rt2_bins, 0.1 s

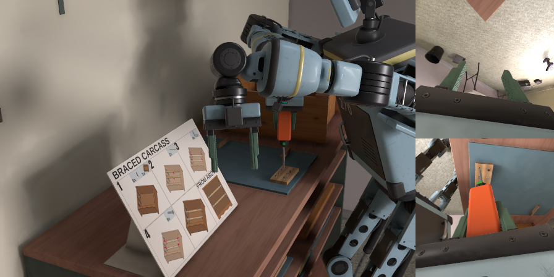R 323 -14 212, -12 -31 -94, 95 -31 -1, 42. L 591 522 336, 1 36 -93, -100 4 0, 70. Base. Camera 769 1419 750, -13 -92 -36, -99 15 -2

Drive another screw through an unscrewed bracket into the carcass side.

0 128 128 127 128 128 128 181 128 128 128 128 128 128 93 128 128 128
